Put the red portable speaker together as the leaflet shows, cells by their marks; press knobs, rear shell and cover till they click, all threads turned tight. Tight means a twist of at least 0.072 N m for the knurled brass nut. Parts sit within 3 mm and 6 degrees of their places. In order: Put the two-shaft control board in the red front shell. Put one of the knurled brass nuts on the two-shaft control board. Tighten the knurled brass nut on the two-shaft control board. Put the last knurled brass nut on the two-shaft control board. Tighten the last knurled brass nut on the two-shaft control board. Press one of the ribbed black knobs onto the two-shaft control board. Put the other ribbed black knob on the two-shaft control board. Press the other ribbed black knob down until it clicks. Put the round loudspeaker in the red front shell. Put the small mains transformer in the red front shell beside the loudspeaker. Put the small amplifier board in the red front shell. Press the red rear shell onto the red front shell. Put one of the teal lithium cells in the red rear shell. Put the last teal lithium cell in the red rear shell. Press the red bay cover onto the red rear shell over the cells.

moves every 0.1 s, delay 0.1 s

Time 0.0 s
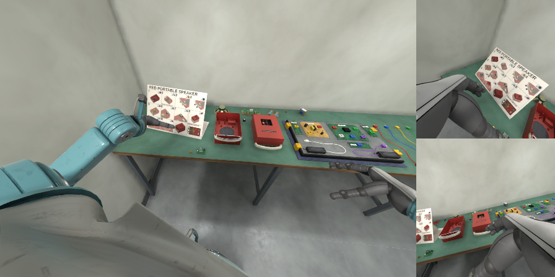C547 R591595305432563538552505585096t515488623i521606624m504606625e599599202 L452592363562560550576471441096t515512623i521394624m504394625e392588281 E529546

hold
R500502500 L500502500e503505499
R500506500e503503498 L500506500e511517497
R500511500e505507497 L500511500e516528496
R501516500e505513498 L501516500e518534496
R500521501e504517498 L500520501e519537496
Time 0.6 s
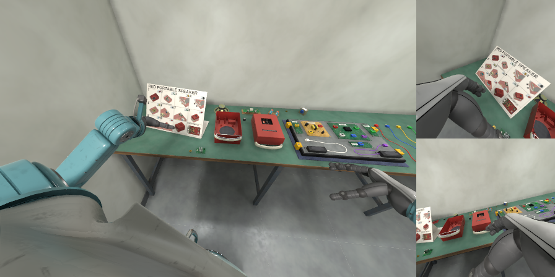C547 R591595304432563538552505585096t515488623i521606624m504606625e599597201 L452593362562560550576471441096t515512623i521394624m504394625e395591279 E529546

R500525501e504519497 L499524501e534549491
R500528500e503520496 L500529501e548556489
R500525500e503521498 L502528501499500501500e535544495
R500522500e504520499 L502526501498500501500e514529501
R500520500e504519499 L500525502e503522502
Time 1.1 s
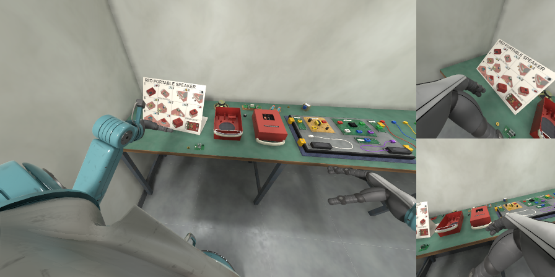C547 R589597302432563538552505585096t515488623i521606624m504606625e599596197 L451595360562561550576471442096t515512623i521394624m504394625e410604273 E529546

R500521500e504519499 L500527502499500501500e501521501
R500522500e504520499 L501528502498500501500e501521501
R500523500e503520499 L502528502498500501500e501521502
R500521500499500500500e504520500 L501526502498500501500e500521503
R500520500e504519500 L501526502e500521502
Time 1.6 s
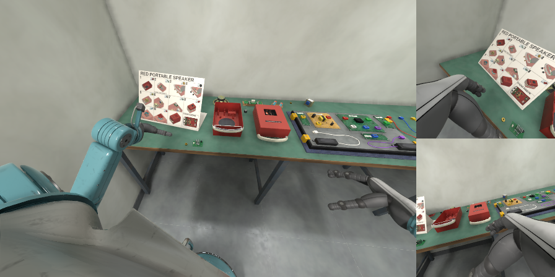C547 R588597298432563538552505585096t515488623i521606624m504606625e600595192 L450598358561563548576470442096t515512623i521394624m504394625e410604270 E529546

R500521500e504519499 L501527502498500501500e501521502
R500522500e503519498 L501528502e501521502
R500521500e504519498 L501528502498500501500e501521502
R500521500e504519498 L501529502498500501500e501521502
R500521500e504519498 L501528502498500501500e501521503
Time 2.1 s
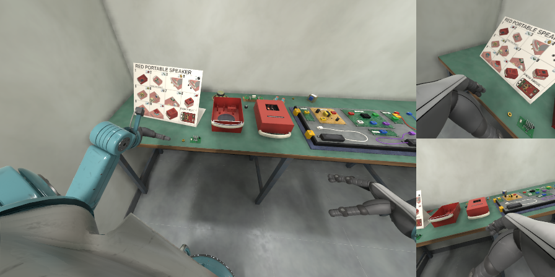C547 R585597294432563537552506585096t515488623i521606624m504606625e600593188 L448601355560566545577469443096t515512623i521394624m504394625e408603267 E529546

R500521500e504519498 L501529502498500501500e501521503
R500521500e504519498 L501529502498500501500e501521503
R500521500e505518498 L501528502498500502500e501521504
R500517500e506516498 L501524502498500501500e500520506
R500512500501500500500e507513498 L501518502498500501500e500517506
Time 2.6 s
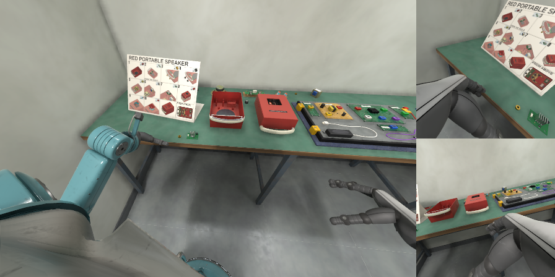C547 R583595289432563537552506585096t515488623i521606624m504606625e600592182 L446604351558569543577469445096t515512623i521394624m504394625e405604263 E529546

R500506500e505506498 L501510501e500510504
R500502499e503500498 Le500503501
hold
hold
L500502500
